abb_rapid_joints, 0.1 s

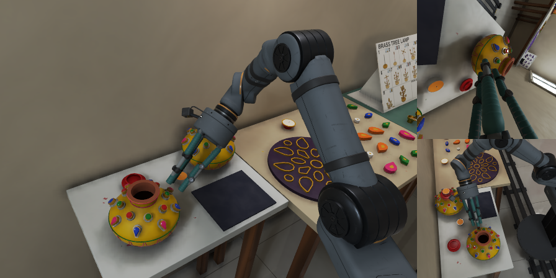R joints 28 -16 46 94 24 82 47, 569 61 866, -10 73 -67, -90 21 37, 30. Torso joints 667. Base. Camera 69 353 1426, 64 -49 -59, -56 -82 7
MoveAbsJ [28.0,-16.4,45.8,93.6,24.5,82.3,47.2], vmax, fine, tool0;
g_MoveTo 29.9;
Set_torso [666.7];
Set_base [0.0,0.0,0.0];

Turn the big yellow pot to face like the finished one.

MoveAbsJ [27.7,-16.4,43.4,93.4,22.4,83.1,49.7], vmax, fine, tool0;
g_MoveTo 69.8;
